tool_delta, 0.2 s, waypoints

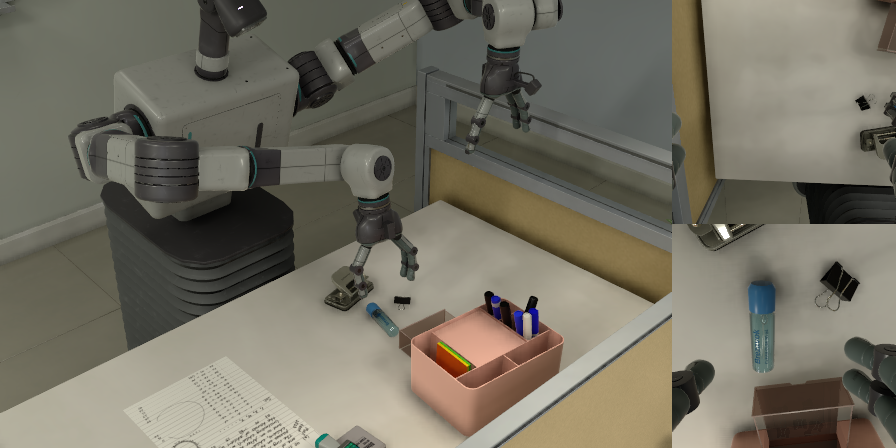R 74 954 1386, 14 98 -14, 85 -5 53, 85, tips 0 -55 146, 12 47 147, -12 47 147. L 290 718 1524, 0 100 0, -76 0 -65, 126, tips 0 75 145, 12 -74 147, -12 -74 147. Camera 1797, -1 51 86, 100 2 0

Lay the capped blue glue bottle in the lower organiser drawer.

R517484503506501507485t500509500i500493500m500493500 L500500499500500500500
